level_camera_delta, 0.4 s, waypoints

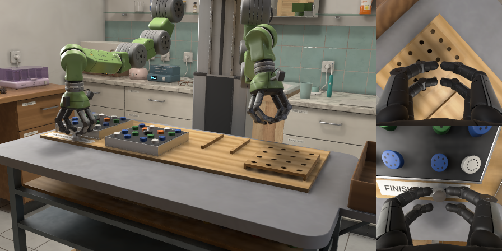R -367 360 1283, 0 100 0, 92 0 -39, 24, tips 18 -20 130, 18 20 131, -18 20 131, -18 -20 131. L 244 262 1096, 11 93 -36, -95 0 -30, 2, tips 18 9 130, 18 -9 130, -18 -10 131, -18 9 131. Base. Camera 390, 1 24 97, 100 -3 0

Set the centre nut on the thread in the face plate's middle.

R500522499500500500499t500500499i500500499m500500499r500500499 L500500500500500500500t500500500i500500500m500500500r500500500 B500500500
